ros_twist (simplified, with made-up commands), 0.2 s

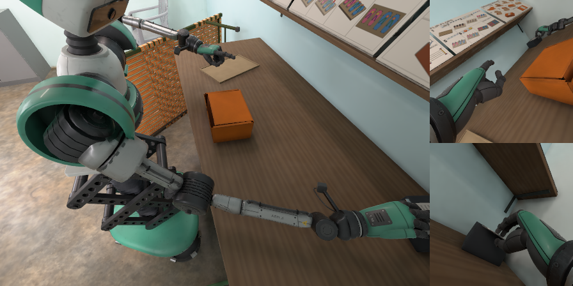R 757 -501 874, 86 -24 -45, 43 -12 89, 10, tips 15 34 124, 24 59 126, 6 59 126, -10 40 66, -21 40 59. L 481 257 931, 42 -37 -83, -62 55 -56, 0, tips 38 -83 86, 27 -143 97, 5 -41 64, -10 -38 58, -21 -37 55. Base. Camera 265 -552 1369, 13 65 -75, 97 -25 -4

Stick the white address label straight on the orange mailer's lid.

right_twist: {linear: {x: 0.000, y: 0.000, z: 0.000}, angular: {x: 0.00, y: 0.00, z: 0.00}}
right_gripper: {position: 0.004}
right_thumb: {thumb_x: 0.000, thumb_y: 0.012, thumb_z: 0.000}
right_index: {index_x: 0.001, index_y: 0.015, index_z: -0.003}
right_middle: {middle_x: 0.000, middle_y: 0.000, middle_z: 0.000}
right_ring: {ring_x: 0.000, ring_y: 0.000, ring_z: 0.000}
right_little: {little_x: 0.000, little_y: 0.000, little_z: 0.000}
left_twist: {linear: {x: 0.000, y: 0.000, z: 0.000}, angular: {x: 0.00, y: 0.00, z: 0.00}}
left_gripper: {position: 0.000}
left_thumb: {thumb_x: 0.000, thumb_y: 0.000, thumb_z: 0.000}
left_index: {index_x: 0.000, index_y: 0.000, index_z: 0.000}
left_middle: {middle_x: 0.000, middle_y: 0.000, middle_z: 0.000}
left_ring: {ring_x: 0.000, ring_y: 0.000, ring_z: 0.000}
left_little: {little_x: 0.000, little_y: 0.000, little_z: 0.000}
cmd_vel: {linear: {x: 0.000, y: 0.000}, angular: {z: 0.00}}
